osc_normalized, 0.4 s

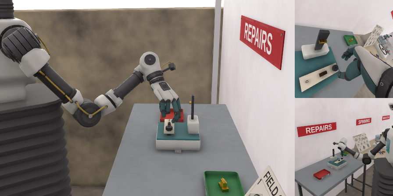R 490 -368 131, 0 0 -100, 12 -99 0, 50, tips 15 14 124, 24 79 125, 6 79 125, -10 40 66, -21 39 60. Base. Camera -153 -1356 591, 46 83 -31, 87 -49 -2

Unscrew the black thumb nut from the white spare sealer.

[0.029, 0.045, -0.243, -0.004, -0.011, 0.013, 0.23, 0.000, 0.046, 0.001, 0.000, -0.045, 0.000, 0.000, -0.043, 0.000, 0.000, 0.000, 0.000, 0.000, 0.000, 0.000, 0.000, 0.000, 0.000]
